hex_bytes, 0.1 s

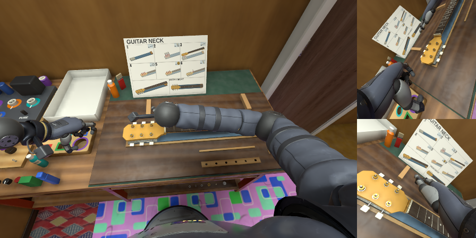R -58 536 366, -1 100 0, -8 0 100, 26, tips 60 100 78, 24 135 106, 4 146 109, -17 136 106, -41 117 90. L -339 497 263, 0 100 0, -51 0 -86, 37, tips 15 -11 112, 15 -82 113, 7 -43 74, -10 -40 66, -22 -39 59. Base. Head -9 54. Camera 1492, 0 81 59, 100 0 0

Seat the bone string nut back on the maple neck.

800800800800800800FFF76F73A80F7F567D7EC81C62C6B182E5E97138755F07EE8008008008008008009EE800800800800800800800800800800800800800800800800800800800800
